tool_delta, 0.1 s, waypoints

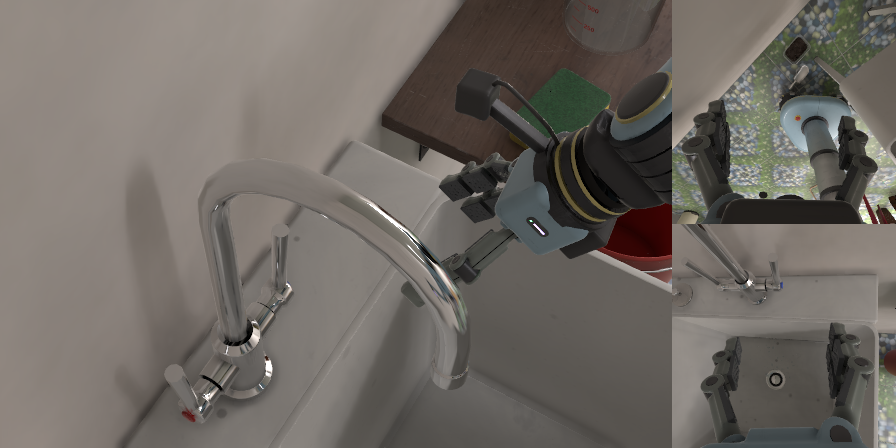R 72 737 461, -59 79 15, 41 14 90, 86. L 187 840 -289, 0 100 0, -24 0 97, 104. Camera 1767, -1 84 55, 100 1 0

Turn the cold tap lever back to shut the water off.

done
